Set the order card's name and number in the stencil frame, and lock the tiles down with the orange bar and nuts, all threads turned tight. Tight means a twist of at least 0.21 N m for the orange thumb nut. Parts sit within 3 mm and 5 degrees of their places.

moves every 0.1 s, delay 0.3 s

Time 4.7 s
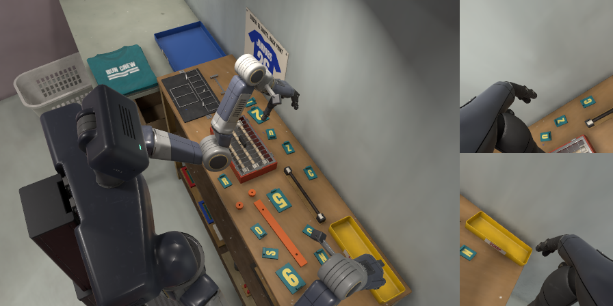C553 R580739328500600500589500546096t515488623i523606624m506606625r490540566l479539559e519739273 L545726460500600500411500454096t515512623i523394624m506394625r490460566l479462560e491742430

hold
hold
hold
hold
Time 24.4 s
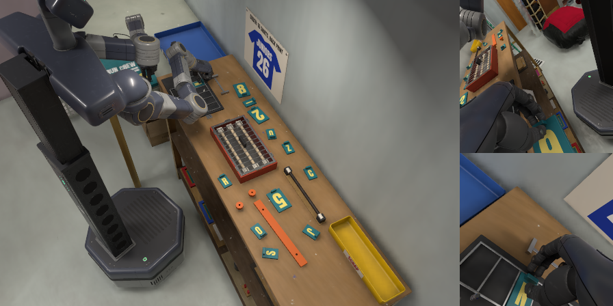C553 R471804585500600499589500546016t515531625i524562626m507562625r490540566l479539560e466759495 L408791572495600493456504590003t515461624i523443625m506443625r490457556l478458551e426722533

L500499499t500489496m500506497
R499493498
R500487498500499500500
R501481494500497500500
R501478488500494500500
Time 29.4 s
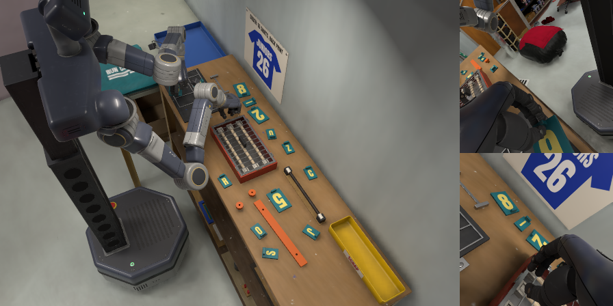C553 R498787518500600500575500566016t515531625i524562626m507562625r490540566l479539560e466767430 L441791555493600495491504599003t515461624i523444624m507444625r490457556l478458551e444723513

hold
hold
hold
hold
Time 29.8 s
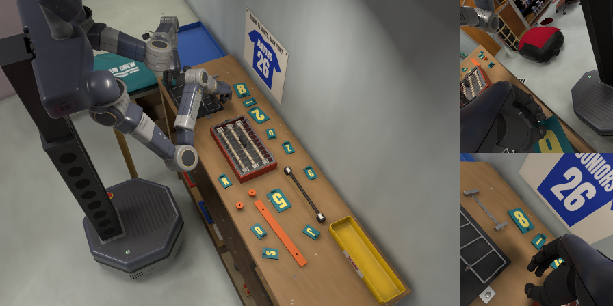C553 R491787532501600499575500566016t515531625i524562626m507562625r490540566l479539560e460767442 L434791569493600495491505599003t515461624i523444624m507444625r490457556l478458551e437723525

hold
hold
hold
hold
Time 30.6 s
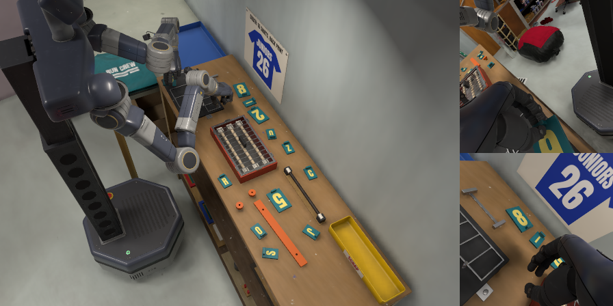C553 R492787530500600500575500566016t515531625i524562626m507562625r490540566l479539560e460767442 L435791567493600495491504599003t515461624i523444624m507444625r490457556l478458551e438723525

hold
hold
R501499490500494500500
R503499480500487500500
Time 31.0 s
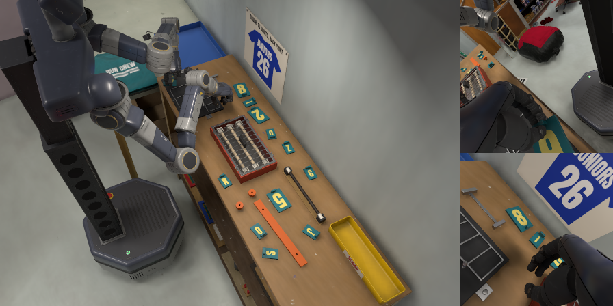C553 R492787530500600500575500566016t515531625i524562626m507562625r490540566l479539560e460767442 L435791567493600495491504599003t515461624i523444624m507444625r490457556l478458551e438723525

R504500475500484500500
R504500474500484500500
R504500473500484500500
R504499474500483500500
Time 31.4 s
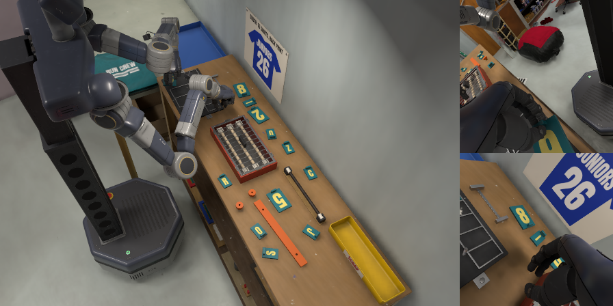C553 R494787523500600500564500577016t515531625i524562626m507562625r490540566l479539560e458768434 L435791567493600495491504599003t515461624i523444624m507444625r490457556l478458551e438723525

R504499474500483500500e497494478
R504499474500483500500
R504499476500484500500
R503499480500487500500
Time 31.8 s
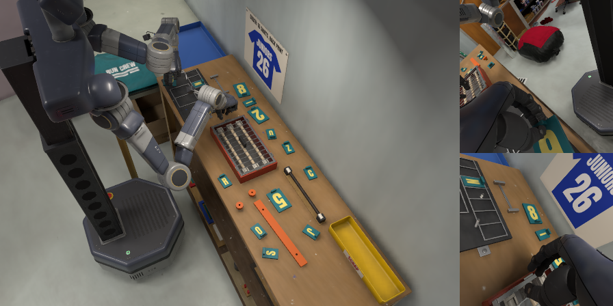C553 R496787513501600500545500589016t515531625i524562626m507562625r490540566l479539560e454768427 L435791567493600495491504599003t515461624i523444624m507444625r490457556l478458551e438723525

R501499489500493500500
hold
R499500500
hold
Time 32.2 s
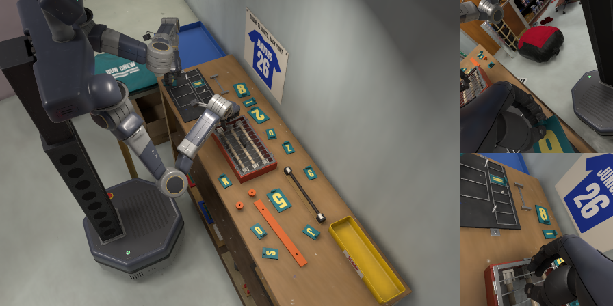C553 R498787503501600501526499597016t515531625i524562626m507562625r490540566l479539560e453766419 L435791567493600495491504599003t515461624i523444624m507444625r490457556l478458551e438723525

hold
hold
hold
R498500501
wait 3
B500500496
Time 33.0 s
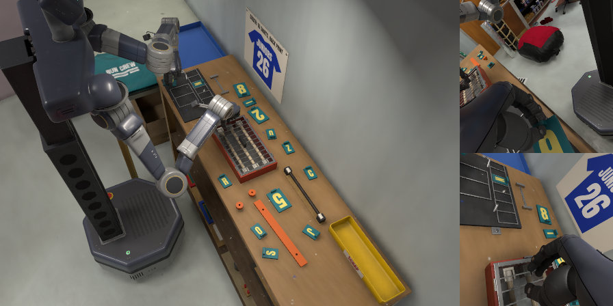C553 R498787503500600500525500597016t515531625i524562626m507562625r490540566l479539560e453766419 L435791567493600495491504599003t515461624i523444624m507444625r490457556l478458551e438723525

B500500484
B500501467
R499499499500499500500 B500501451
B501501441
R499499499500500500500 B501501436
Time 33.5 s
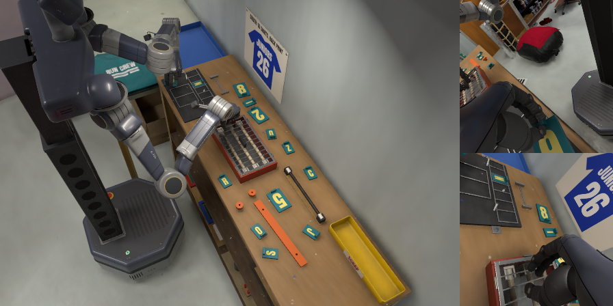C553 R498787501500600500527500596016t515531625i524562626m507562625r490540566l479539560e451766417 L437791566493600495493504600003t515461624i523444624m507444625r490457556l478458551e438723524

B500502436
B500501442
B501501453
B501501468
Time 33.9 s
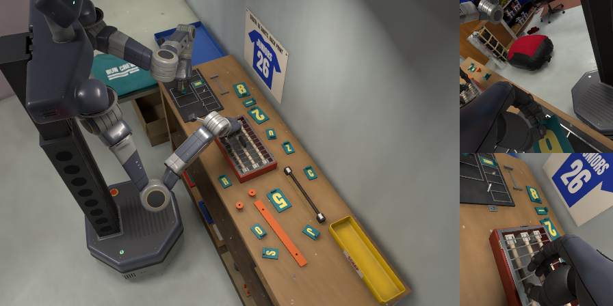C553 R498787480500600500542500591016t515531625i524562626m507562625r490540566l479539560e439765405 L449791554492600497510504599003t515461624i523444624m507444625r490457556l478458551e444723512

Lt502488496i500505499 B500500485
hold
hold
hold
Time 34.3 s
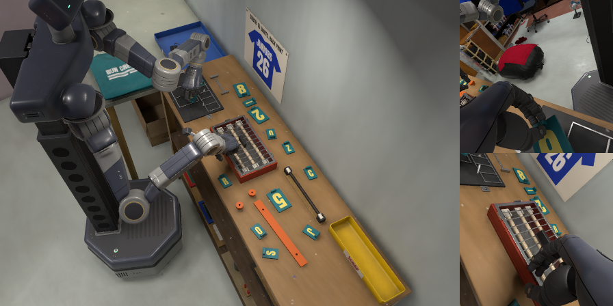C553 R496787461500600500555500583016t515531625i524562626m507562625r490540566l479539560e426765397 L458791542492600498524504597003t515461624i523444624m507444625r490457556l478458551e446723502

hold
hold
hold
hold
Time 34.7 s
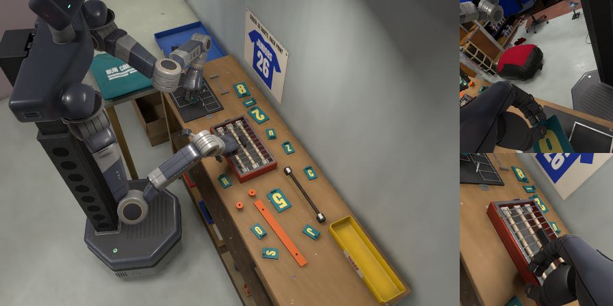C553 R495787461500600500556500583016t515531625i524562626m507562625r490540566l479539560e425765396 L458791542492600498525504597003t515461624i524444625m507444625r490457556l478458551e447723501

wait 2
R509499500500506500500 L499492501e502493501
R519499498500513500500 L499486501e503487501
R524499498500516500500 L499489501e502489500
R525500498500516499500
R525500498500516499500
R525499498500517500500
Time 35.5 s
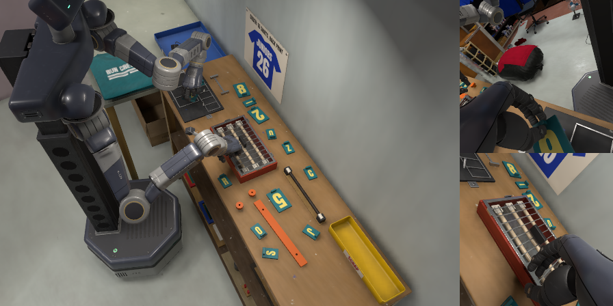C553 R500787460500600500563500578016t515531625i524562626m507562625r490540566l479539560e427765397 L458788542492600498525504597003t515461624i524444625m507444625r490457556l478458551e447720501

R525499497500517500500
R524499497500517499500
R523499498499515499500
R519499499499513500500
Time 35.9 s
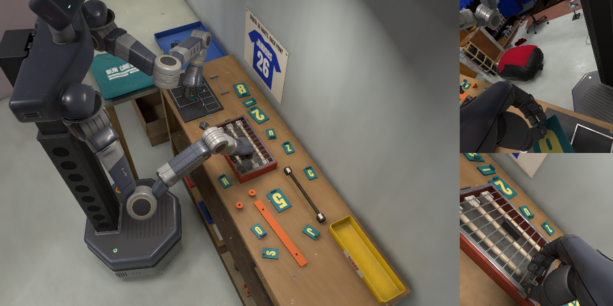C553 R511787459500600500581500559016t515531625i524562626m507562625r490540566l479539560e433763400 L458787542492600498525504597003t515461624i524444625m507444625r490457556l478458551e447719501

R511499499500508500500
hold
R499499500500500499500
hold
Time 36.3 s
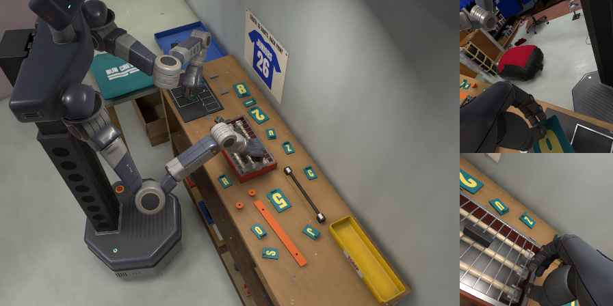C553 R522787458500600500592500539016t515531625i524562626m507562625r490540566l479539560e439761403 L458787542492600498525504597003t515461624i524444625m507444625r490457556l478458551e447719501

hold
hold
hold
hold
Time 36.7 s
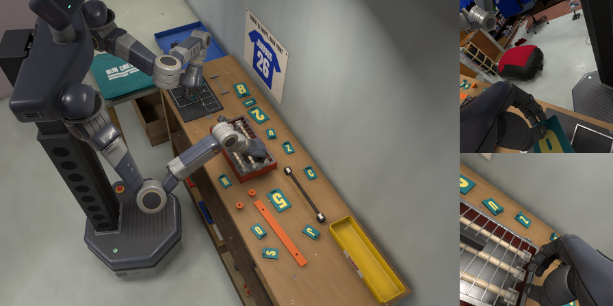C553 R523787458500600500593500537016t515531625i524562626m507562625r490540566l479539560e439761403 L458787542492600498525504597003t515461624i524444625m507444625r490457556l478458551e447719501

hold
B500500496
B500500484
B499500467
B499500451
L498500499 B499501440
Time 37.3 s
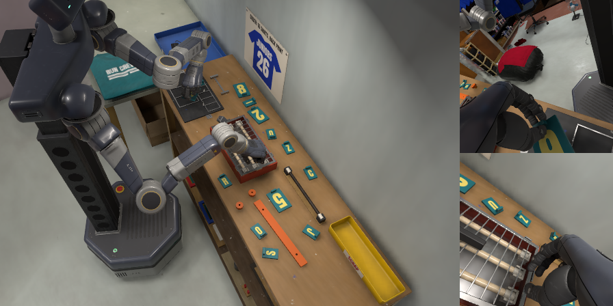C553 R523787456500600500593500536016t515531625i524562626m507562625r490540566l479539560e439761403 L459787542492600498526504597003t515461624i524444625m507444625r490457556l478458551e447719501

B499501435
B499500435
B499500440
L499499501 B499501451
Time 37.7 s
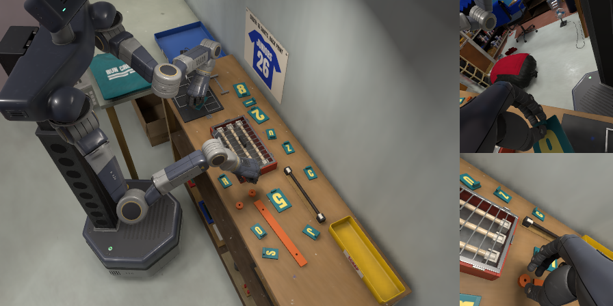C553 R515787433500600500598500521016t515531625i524562626m507562625r490540566l479539560e426761395 L465787527492600499540504591003t515461624i524444625m507444625r490457556l478458551e448719491

Li498506497m499505498 B499501465
B500500482
hold
hold
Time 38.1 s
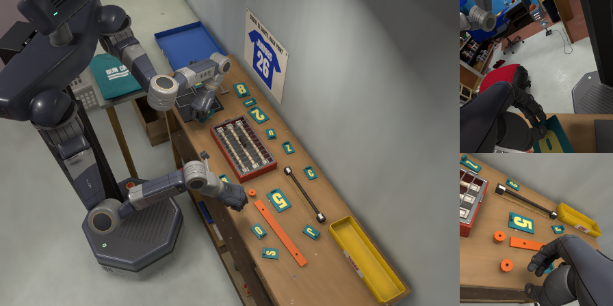C553 R503787409500600500600500505016t515531625i524562626m507562625r490540566l479539560e408761387 L470787511492600501555504583003t515461624i524444625m507444625r490457556l478458551e446719477

hold
hold
hold
hold
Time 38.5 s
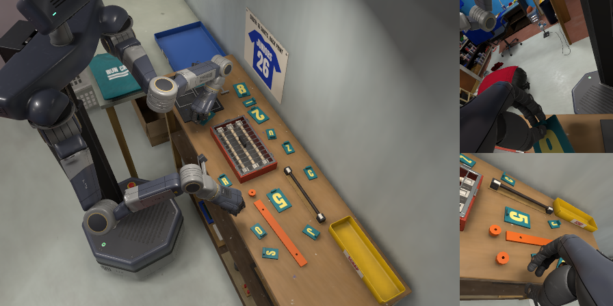C553 R502787407500600500600500503016t515531625i524562626m507562625r490540566l479539560e405761386 L470787509492600501557504582003t515461624i523444624m506444625r490457556l478458551e446719474

hold
hold
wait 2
R498499491500506500500
R498499481500512500500
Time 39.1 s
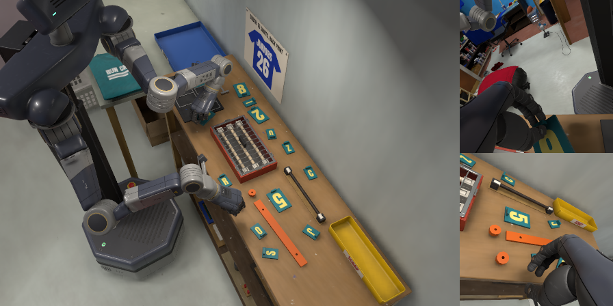C553 R502787407500600500600500503016t515531625i524562626m507562625r490540566l479539560e405761386 L470787509492600501557504582003t515461624i523444624m506444625r490457556l478458551e446719474

R498499476500515500500
R497500475500517500500
R497500474500517500500
R497499474499516500500
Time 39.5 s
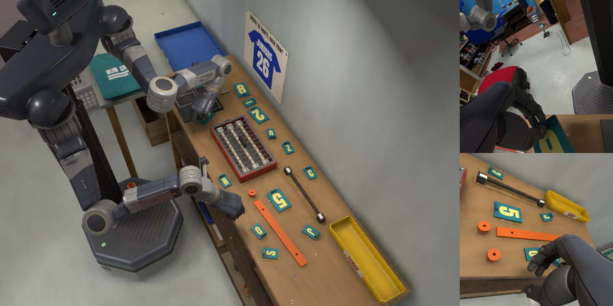C553 R502787402500600500600500491016t515531625i524562626m507562625r490540566l479539560e404762385 L470787509492600501557504582003t515461624i523444624m506444625r490457556l478458551e446719474

R498499474499516500500
R498499475500516500500e502496497 Lt500488496
R498499477500515500500e502496497
R498499480499513500500e503497498
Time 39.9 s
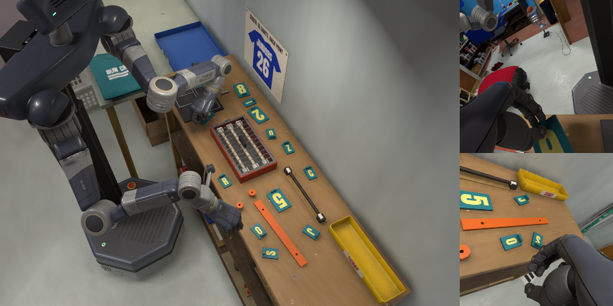C553 R501787390500600500594500466016t515531625i524562626m507562625r490540566l479539560e403762386 L470787509492600501557504582003t515461624i523444624m506444625r490457556l478458551e446719474

R498499489499508500500
hold
hold
hold
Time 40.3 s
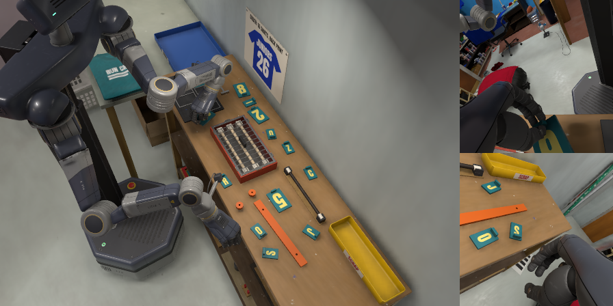C553 R500787380500600500585500447016t515531625i524562626m507562625r490540566l479539560e403761385 L470787509492600501557504582003t514461624i523444624m506443625r490457556l478458551e446719474

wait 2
B500501506
B500502517
B499503530
B499504541
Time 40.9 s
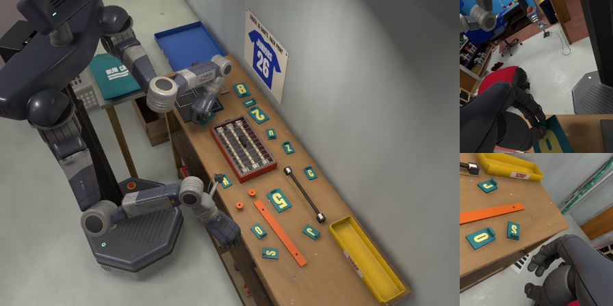C553 R500787380500600500585500447016t515531625i524562626m507562625r490540566l479539560e403761385 L470787509492600501557504582003t514461624i523444624m506443625r490457556l478458551e446719474

B499506550
B499507559
B498507566
B498508571
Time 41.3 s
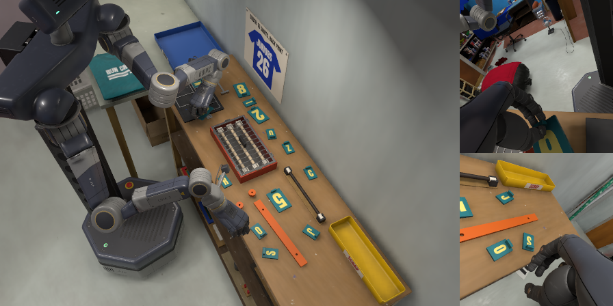C553 R509787392500600500589500454016t515531625i524562626m507562625r490540566l479539560e412761389 L468787518492600500550504587003t514461624i523444624m506443625r490457556l478458551e447719482

B498509575
B498509576
B498508576
B498508573
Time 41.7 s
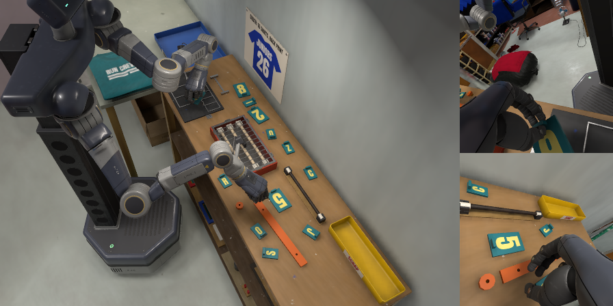C553 R525787425500600500596500472016t515531625i524562626m507562625r490540566l479539560e431761402 L461787541492600499532504595003t514461624i523444624m506443625r490457556l478458551e447719501

R499499500 B499507569
B499507562
B499506554
B499505545
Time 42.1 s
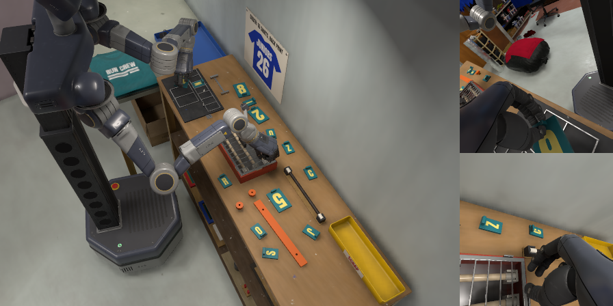C553 R536787466500600499600500495016t515531625i524562626m507562625r490540566l479539560e449761423 L446787564492600496509504600003t514461624i523444624m506443625r490457556l478458551e442719522

B499504535
B499503523
B500501511
hold
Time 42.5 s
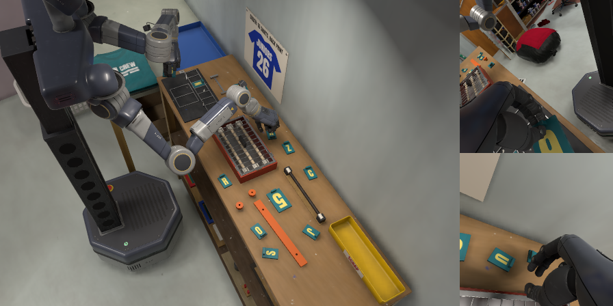C553 R537787498500600499599500512016t515531625i524562626m507562625r490540566l479539560e459761440 L432787579493600495492504600003t514461624i523444624m506443625r490457556l478458551e436719536

B500500501
B500500503
B500500505
B500501506
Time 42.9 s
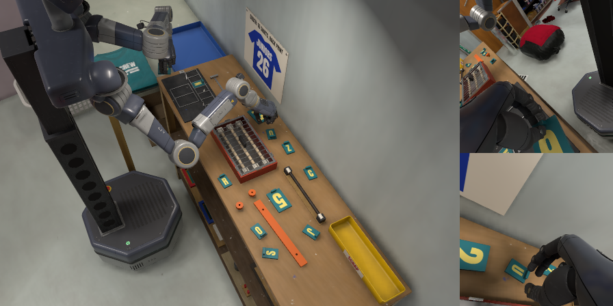C553 R537787506500600499599500517016t515531625i524562626m507562625r490540566l479539560e462761445 L428787582493600495487504599003t514461624i523444624m506443625r490457556l478458551e433719540

B499501508
B500501509
B500501510
B500502511
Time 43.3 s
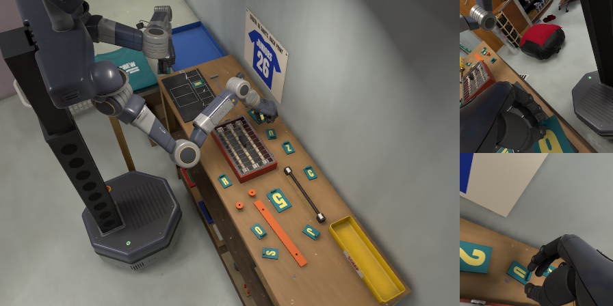C553 R537787508500600500598500518016t515531625i524562626m507562625r490540566l479539560e462761446 L427787583493600495486504599003t514461624i523444624m506443625r490457556l478458551e433719541

B499502513
B500501514
B500501515
B500502515
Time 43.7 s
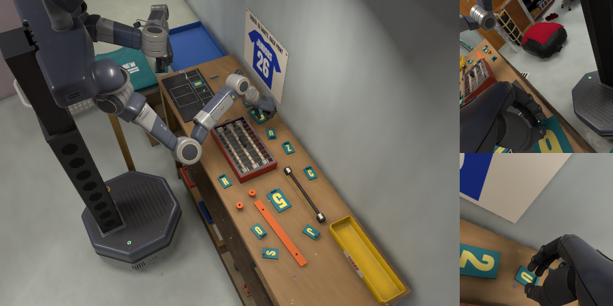C553 R536787513500600500598500521016t515531625i524562626m507562625r490540566l479539560e463761449 L424787585493600495483504598003t514461624i523444624m506443625r490457556l478458551e431719543

B499502516
B500502516
B500502517
B500502517
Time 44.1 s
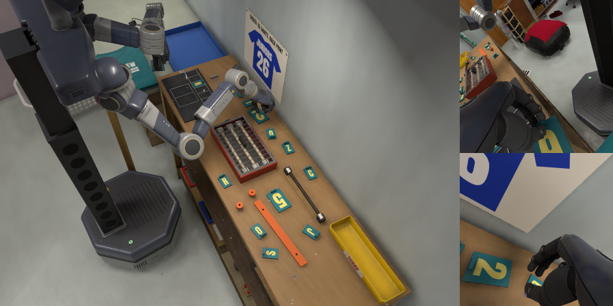C553 R535787521500600500597500525016t515531625i524562626m507562625r490540566l479539560e465761454 L420787588494600495479504598003t514461624i523444624m506443625r490457556l478458551e429719547

B499502518
B499502517
B500502517
B500502517
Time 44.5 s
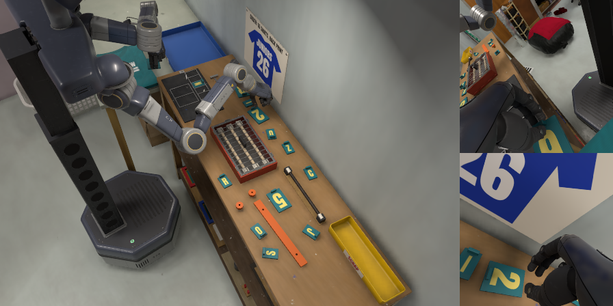C553 R533787531500600500595500530016t515531625i524562626m507562625r490540566l479539560e467761460 L415787592494600494474504596003t514461624i523444624m506443625r490457556l478458551e426719550

B500502517
B500502516
B500501516
B499501515
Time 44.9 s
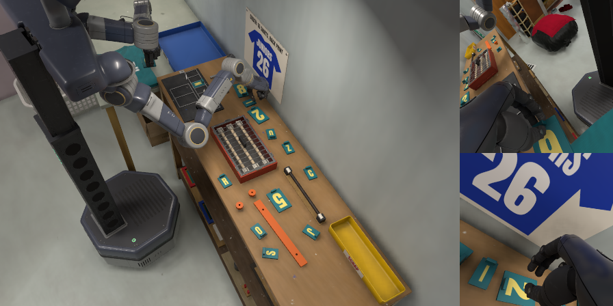C553 R530787540500600500594500535016t515531625i524562626m507562625r490540566l479539560e468761466 L409787595494600494469504595003t514461624i523444624m506443625r490457556l478458551e422719554

Lt501488496i500505499 B499502514
B500502513
B500501512
B500501510
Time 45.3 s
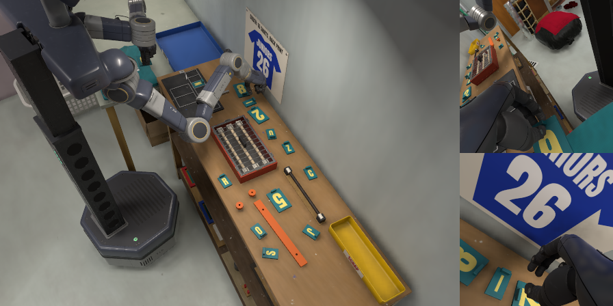C553 R528787549500600500592500540016t515531625i524562626m507562625r490540566l479539560e469761472 L404787597495600494464504593003t514461624i523444624m506443625r490457556l478458551e419719557

B500501509
B500501508
B500501507
B500501505
